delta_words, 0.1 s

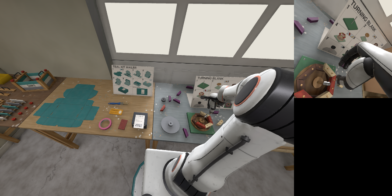R 500 652 444, 15 97 -17, 40 10 91, 33, tips 21 39 176, 34 93 177, 9 93 177, -14 57 94, -31 56 84. Base. Camera 799, 0 76 65, 100 0 0

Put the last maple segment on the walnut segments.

R right 8 down 6 near 3 tipnear 2 ccw 4 tipleft 3 open 1t500500500i500500500m500500500r500500500l501499501 B500500500
